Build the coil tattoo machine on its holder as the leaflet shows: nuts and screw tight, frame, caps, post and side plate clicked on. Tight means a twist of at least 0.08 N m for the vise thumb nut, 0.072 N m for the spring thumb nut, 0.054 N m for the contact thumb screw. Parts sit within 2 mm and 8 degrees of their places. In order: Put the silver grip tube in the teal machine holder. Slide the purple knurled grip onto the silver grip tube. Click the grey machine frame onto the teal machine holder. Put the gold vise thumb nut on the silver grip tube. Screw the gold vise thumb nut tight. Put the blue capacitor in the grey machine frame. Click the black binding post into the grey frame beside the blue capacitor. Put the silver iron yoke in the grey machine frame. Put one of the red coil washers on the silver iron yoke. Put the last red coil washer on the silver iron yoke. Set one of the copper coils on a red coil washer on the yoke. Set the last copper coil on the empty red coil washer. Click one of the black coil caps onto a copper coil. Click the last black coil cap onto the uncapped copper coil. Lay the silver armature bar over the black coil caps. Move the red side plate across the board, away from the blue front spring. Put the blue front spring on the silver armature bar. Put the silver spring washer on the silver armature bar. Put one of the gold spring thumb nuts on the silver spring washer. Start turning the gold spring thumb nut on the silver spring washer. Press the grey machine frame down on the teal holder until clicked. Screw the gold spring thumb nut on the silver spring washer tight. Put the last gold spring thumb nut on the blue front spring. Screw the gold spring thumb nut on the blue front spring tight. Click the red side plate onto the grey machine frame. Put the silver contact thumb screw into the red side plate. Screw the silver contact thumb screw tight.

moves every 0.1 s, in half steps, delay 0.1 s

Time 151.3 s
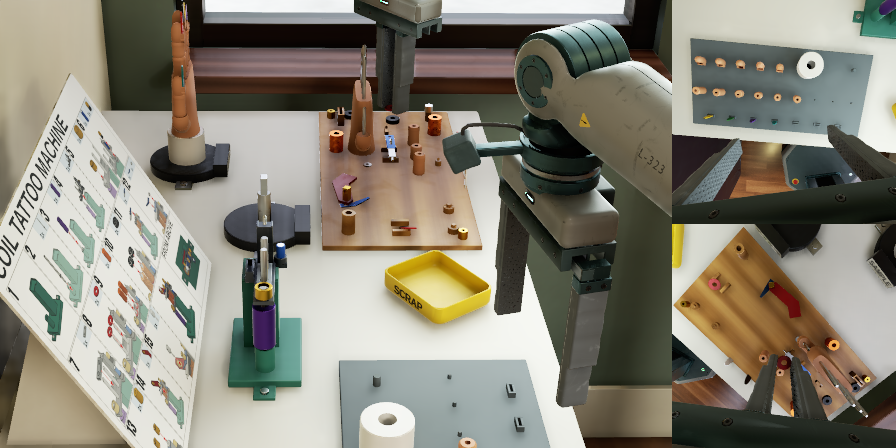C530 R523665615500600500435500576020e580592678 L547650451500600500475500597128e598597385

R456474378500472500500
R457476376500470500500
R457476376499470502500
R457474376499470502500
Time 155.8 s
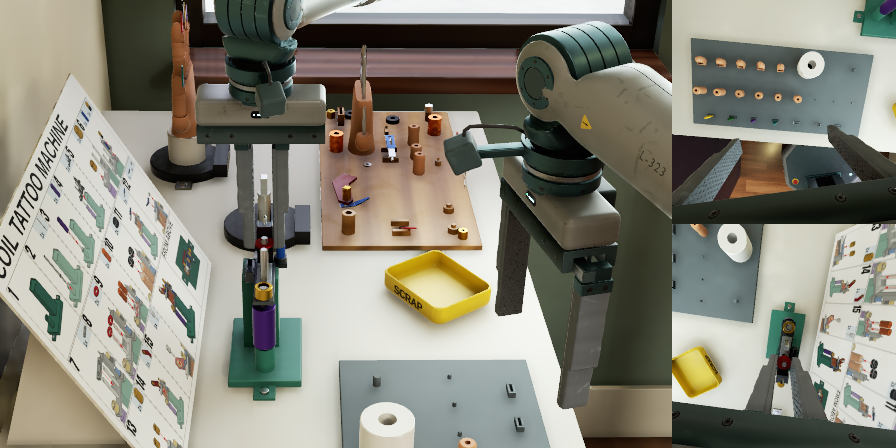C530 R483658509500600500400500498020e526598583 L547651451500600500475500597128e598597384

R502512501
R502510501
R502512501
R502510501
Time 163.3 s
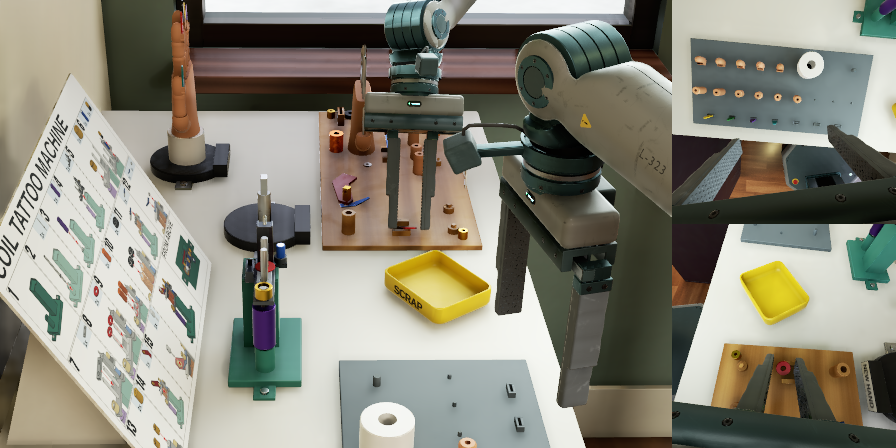C530 R528688569496584447400500506030e579609672 L547650451500600500475500597128e598597385

R503496499
R503496499500500500497
hold
R502498501500500500497
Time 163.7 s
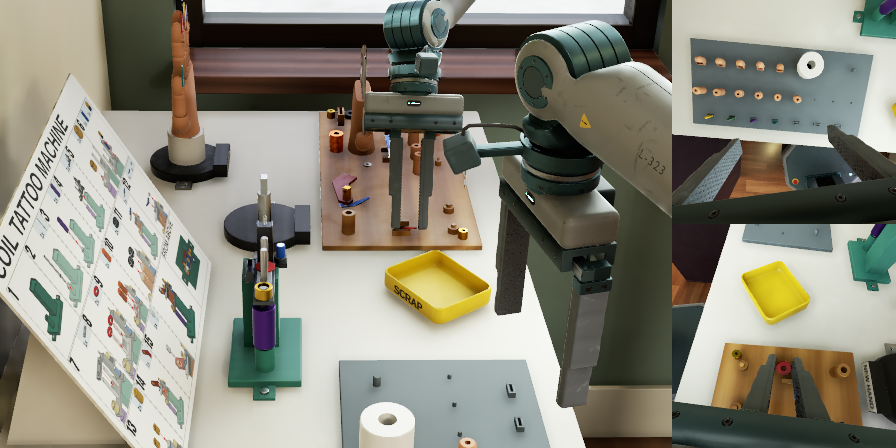C530 R528688569497584447400500505024e579609672 L547651451500600500475500597128e598597385

hold
R503498499500500500497
hold
hold
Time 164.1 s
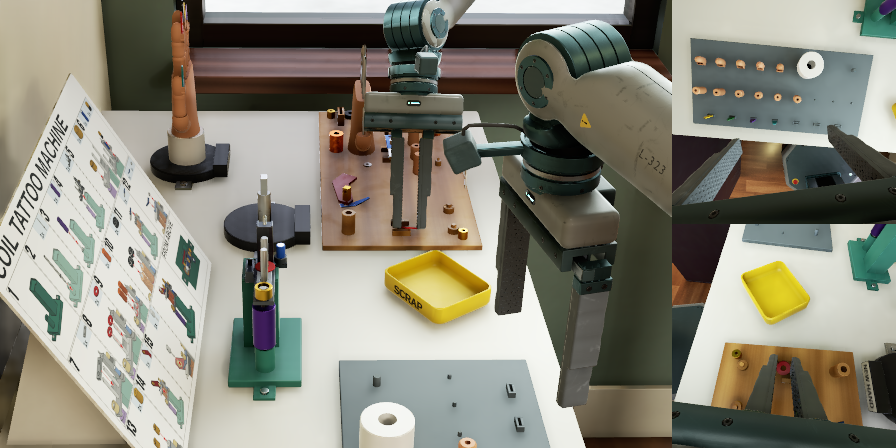C530 R528688569497584446400500505020e579609672 L547650451500600500475500597128e598597384

R501498498502500501496
R500498500502500501509
hold
hold
R503498499
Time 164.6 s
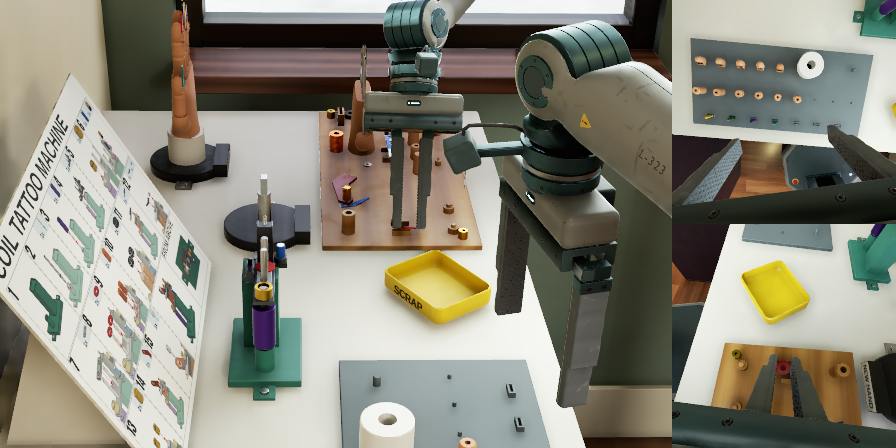C530 R528688569497585447400500505020e579609672 L547650451500600500475500597128e598597384

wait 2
R503498499500500500506
R503496499
R500482496
R497468492
R492462485503500499500
R488464474507500499500
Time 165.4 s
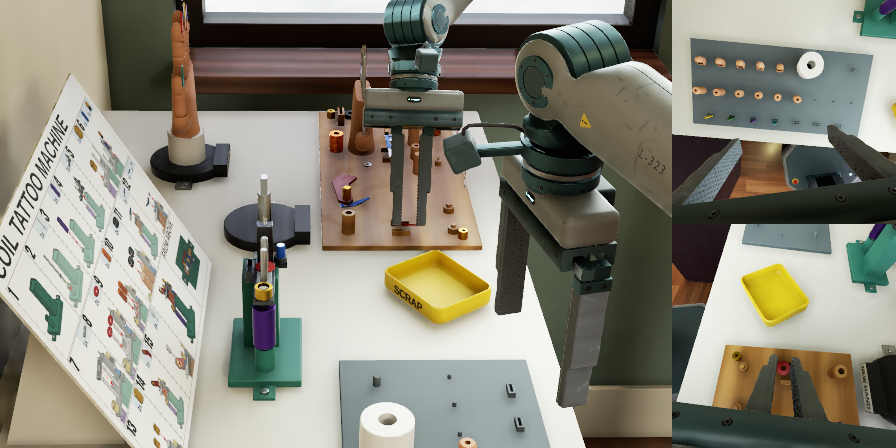C530 R527685569497585447400500505020e579609672 L547650451500600500475500597128e598597384

R476462453513498500500
R463456434518498500500
R454450419522498499500e399524409
R449446412524498500500
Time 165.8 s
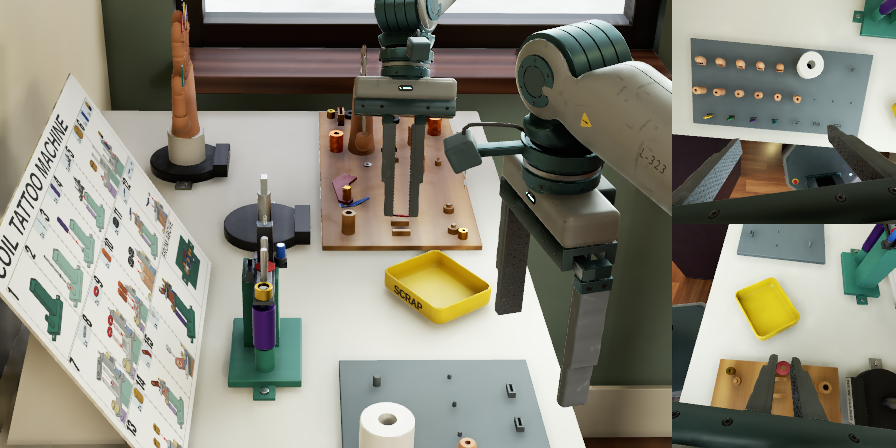C530 R523679562498588453400500505020e571612665 L547650451500600500475500597128e598597385

R448442409526496501500
R449442410526496501500
R449442410526496501500
R449442410524498500500
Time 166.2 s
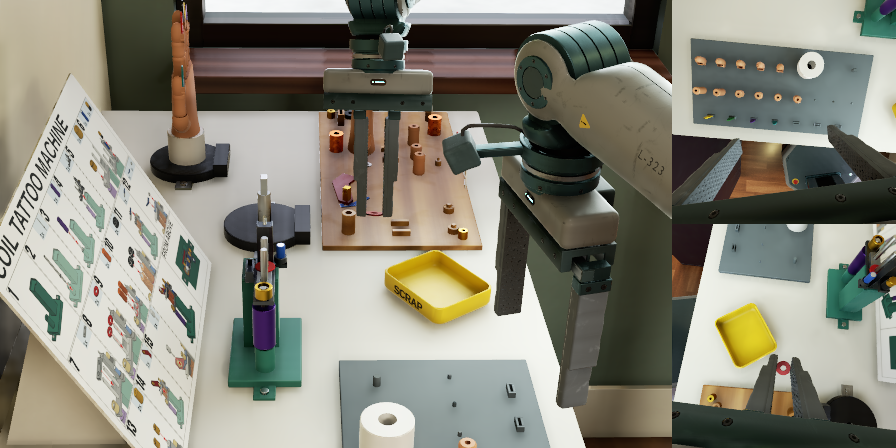C530 R514669546499594466400500502020e551613645 L547651451500600500475500597128e598597385

R449442410524498500500
R449442412524498500500
R449442412524496500500
R449442412526496501500
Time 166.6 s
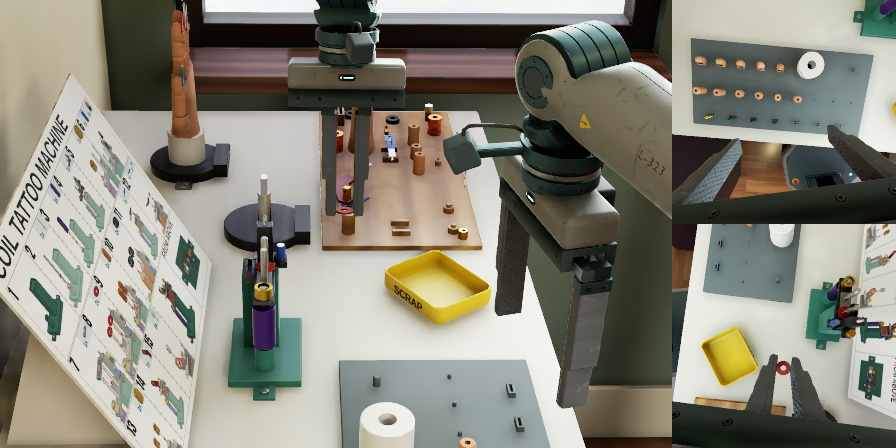C530 R504660530500598481400500501020e536608621 L547651451500600500475500597128e598597384

R449446412526496501500
R447454415525498503500
R443478418516498503500
R439502423
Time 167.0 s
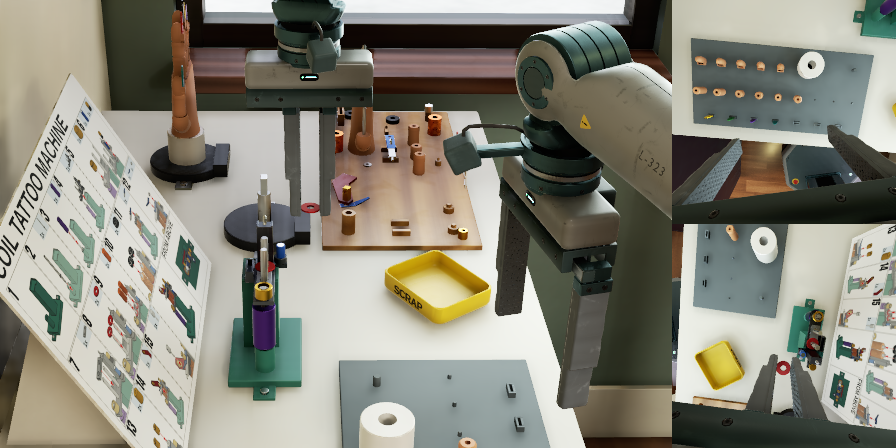C530 R495650514501600497400501499020e527599594 L547651451500600500475500597128e598597384

R447520440
R460522459499500502500
R477516478
hold
